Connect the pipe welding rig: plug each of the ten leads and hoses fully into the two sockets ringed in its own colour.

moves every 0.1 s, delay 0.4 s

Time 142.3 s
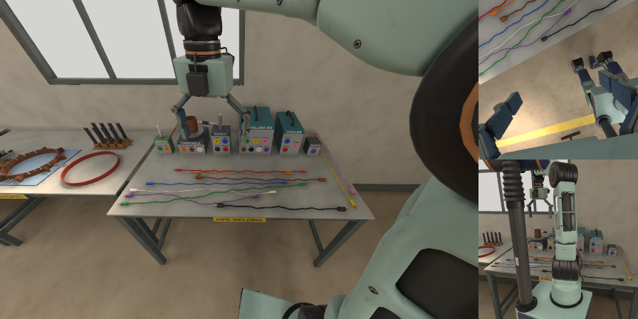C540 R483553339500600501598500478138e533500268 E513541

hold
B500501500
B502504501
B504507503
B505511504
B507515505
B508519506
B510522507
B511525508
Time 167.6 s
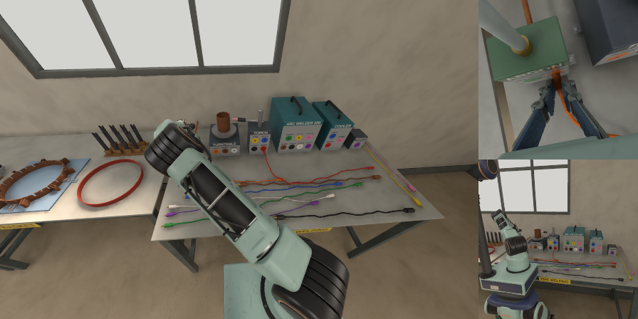C545 R436655422497590543600500506014e466555318 E496546

R500501499
R499499498
R500495497
R502490493500501500500
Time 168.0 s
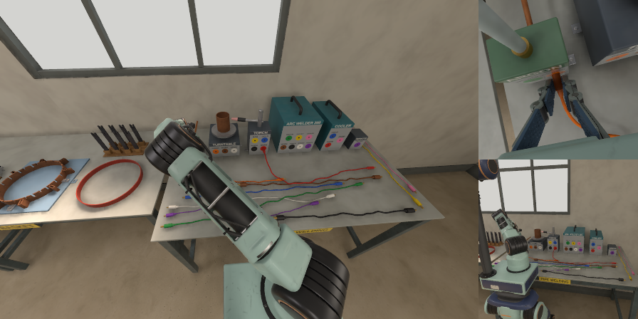C545 R436655421497591542600500506026e466555317 E496546

R508483484500505500500
R514477476500509500500
R525478470500514499500
R537483469500518499500e493478467
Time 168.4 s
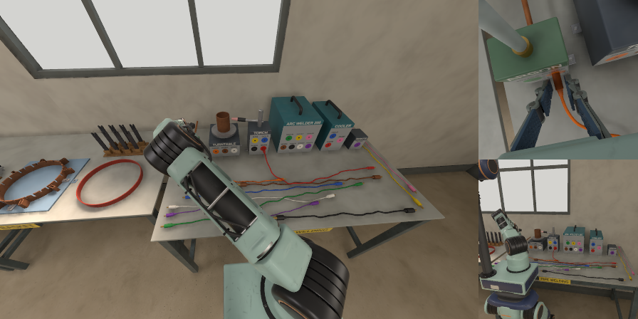C545 R436654420497591542600500506026e466552315 E496546

R548491474500521500500e495484473
R556497480499522500500
R562503485499523499500
R563504487500524499500
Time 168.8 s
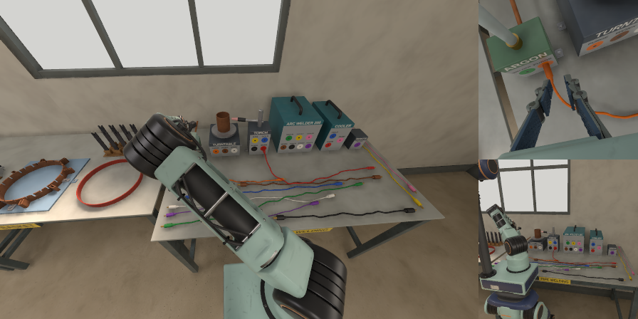C545 R442646411502590543600500494026e464544307 E496546

R564505487500523499500
R563504488499523499500
R563504488499523499500
R562505488500522499500
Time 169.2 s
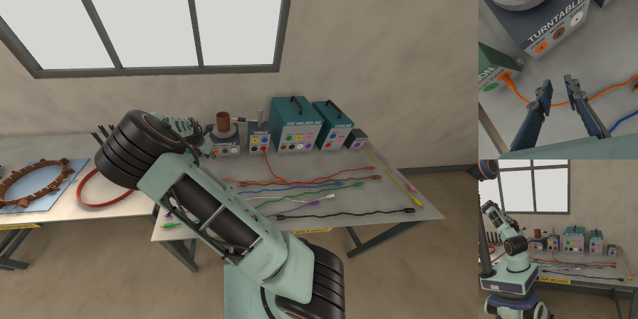C545 R465644401515591540593501463026e464537298 E496546

R562505487500522500500e502505512
R562504487500523500500e503507515
R561504488500522499500
R562505487499523499500
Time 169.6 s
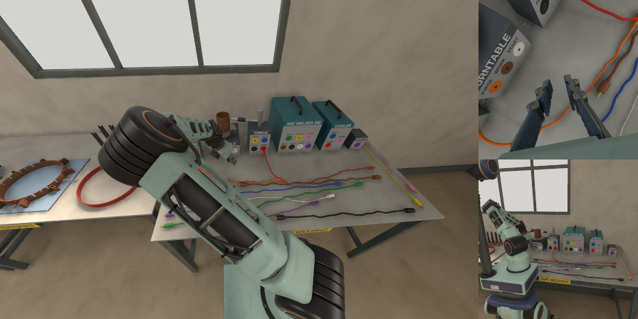C545 R492646396528591532575500434026e465537299 E496546

R560505488499522500500
R558506488500520500500
R549506490500517499500
R539505492500514499500
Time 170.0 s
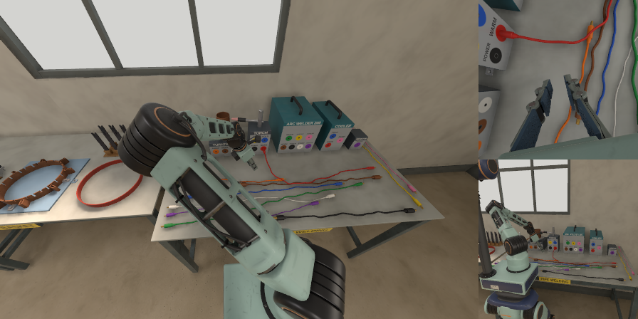C545 R519648390537591521549501413026e468538306 E496546

R527504494500510499500
R517503496500506500500
R506501499
R502500500
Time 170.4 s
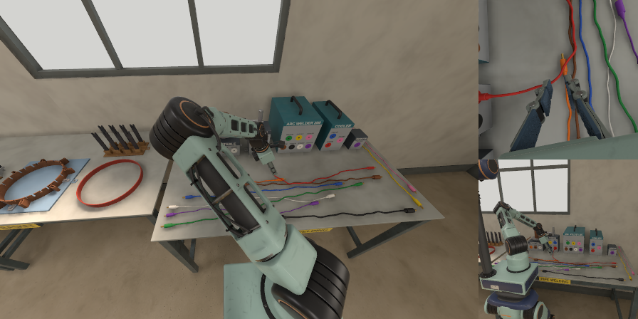C545 R546651385541591507518500402026e475542319 E496546

hold
hold
R494503500
R488507499
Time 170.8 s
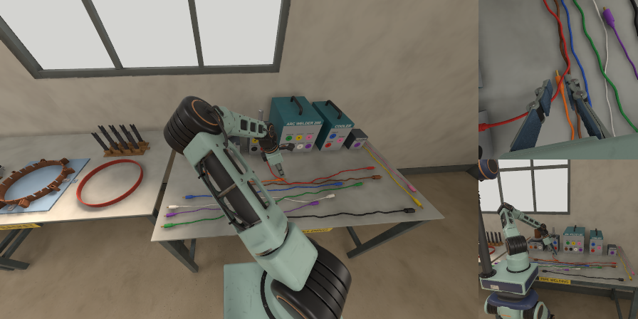C545 R552652383542591504510500401026e477543321 E496546

R480513498500499500500
R476518498500498500497
R480519499e486514496
R489518500e491514500
R500514500e499508504
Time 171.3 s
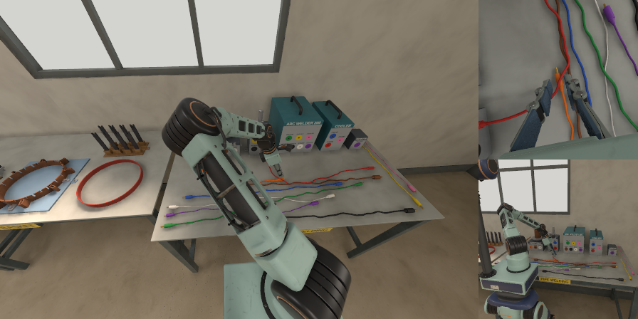C545 R549654383542591504510500401026e474545320 E496546

R509509500500500500500e505502507
R513504501
R515501502
R515501502
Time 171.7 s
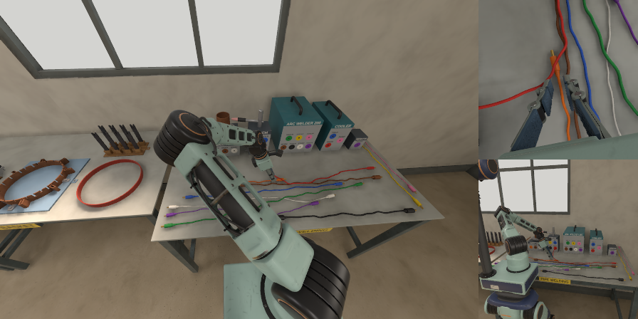C545 R542661383542591505512500401023e471549319 E496546

R513502501
R510504501
R508505501
R505505501
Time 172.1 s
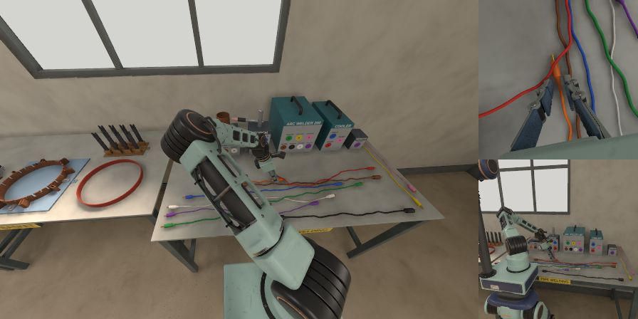C545 R547664383542591505512500401023e473550322 E496546

R503504500
R502502500
hold
hold
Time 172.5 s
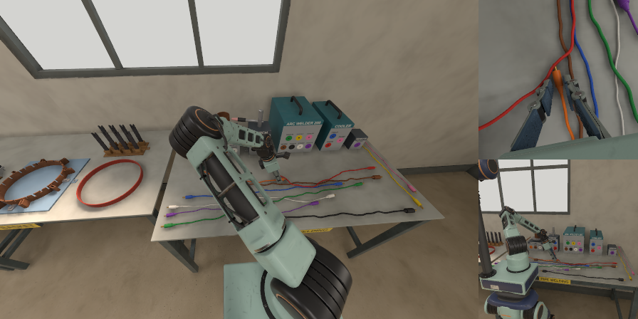C545 R551665384542591505512500401023e477550325 E496546

R500500499500500500477
hold
hold
hold
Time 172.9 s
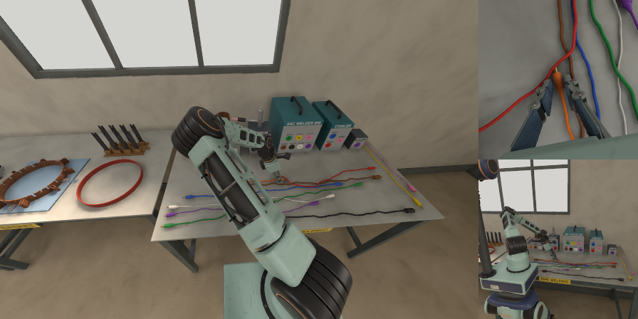C545 R552666384542591505512500401023e477551326 E496546

hold
hold
hold
hold
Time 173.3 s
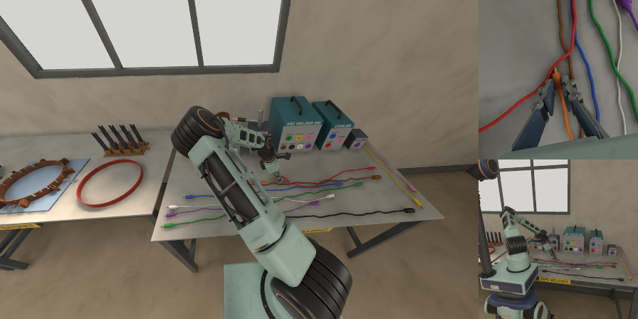C545 R552666384542591505513500401015e477551326 E496546

R497500500
R492500499
R486498498
R481495498
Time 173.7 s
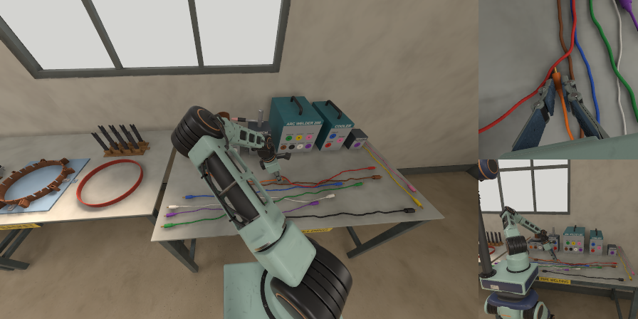C545 R552666384542591505512500401014e477551326 E496546

R477487501500496500500
R473478504500491500500
R466472508500484500500
R459471512500477500500
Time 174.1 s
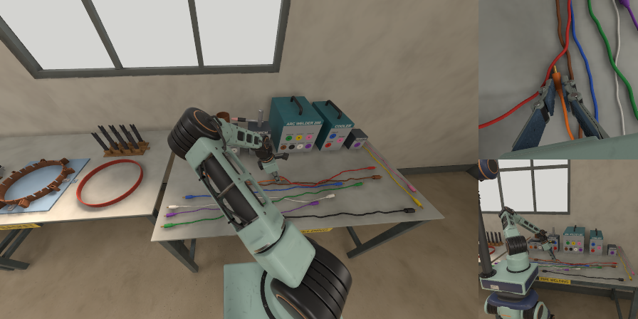C545 R549666383542591505512500401014e475551324 E496546

R451478516499472500500
R445486519500469500500
R440492521500467500500e500485483
R437495521500466500500e504487489
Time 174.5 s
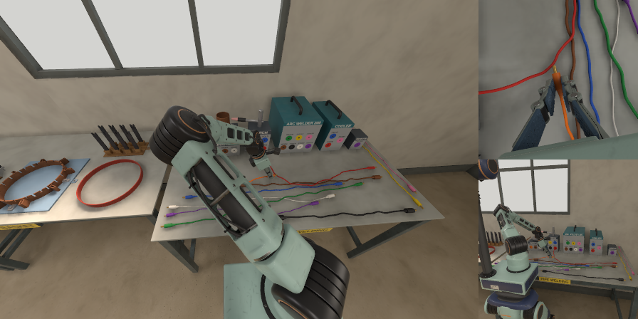C545 R537657385541591511526500403014e471544315 E496546

R437496521500467501500e508488495
R438496521500467501500
R438496521500467501500
R439498521500467501500
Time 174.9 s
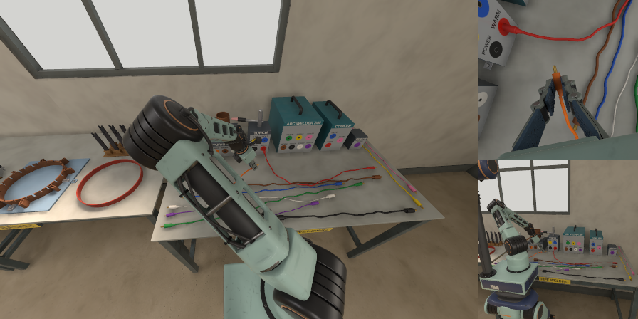C545 R514650393533590528565500424014e470536305 E496546

R447502521500471501500
R457507521500476501500
R469514520500483501500
R482519517500489501500
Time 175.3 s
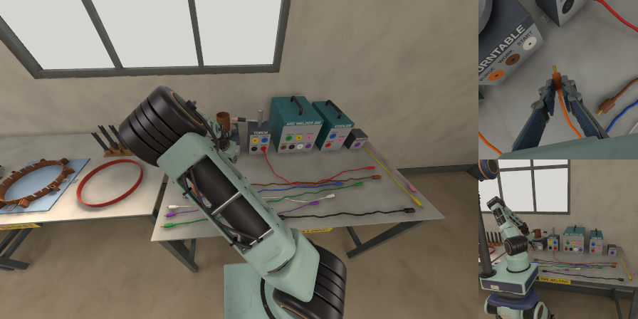C545 R487648402516590540594499465014e473531305 E496546

R491517513500494501500
R496511508500497501500
R498505504
hold
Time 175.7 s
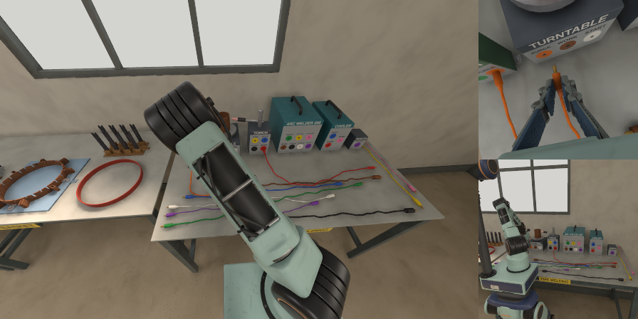C545 R467651411501591542600499500014e477534313 E496546

hold
R501500499
R501500500
R502501504501499500500
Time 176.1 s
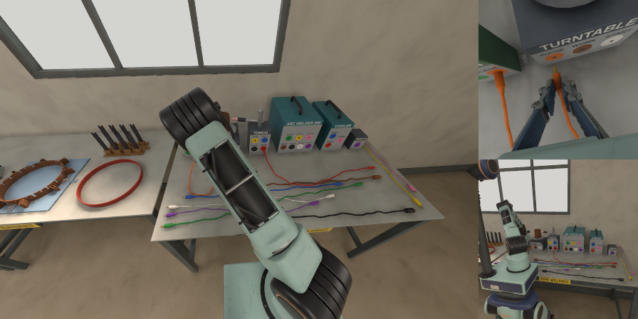C545 R464656415497591542600500507014e479538318 E496546

R503501507
R503501508501499500500
R501500507
R499499506
R499499507
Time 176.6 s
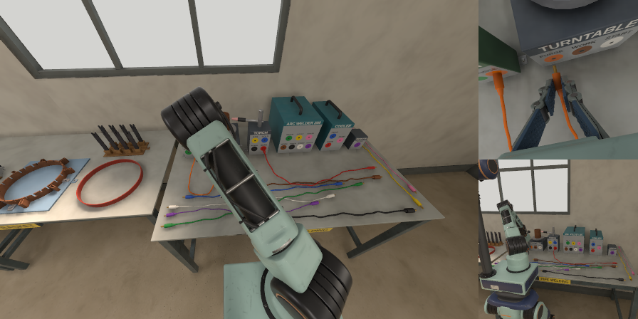C545 R465656416497590543600500508014e479538319 E496546

R499500509
R499500511
R500499513502500500500
R500498516504500501500
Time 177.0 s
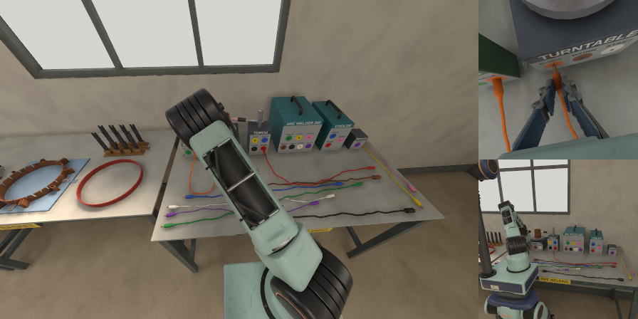C545 R465656419497590544600500508014e480539321 E496546

R500497516505500501500
R500496519506500501500
R500495521
R500495522506500501500
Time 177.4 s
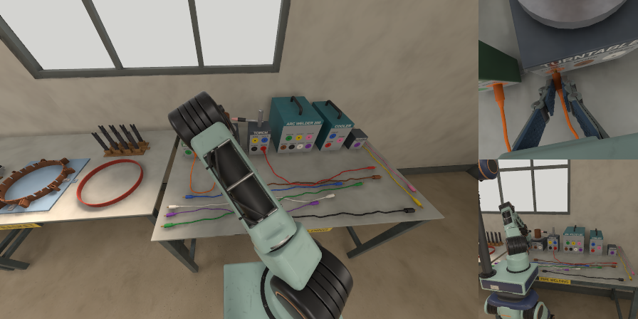C545 R465656422497590543600499508014e480541323 E496546

hold
hold
R500497509503500500500
R500499502500500500512
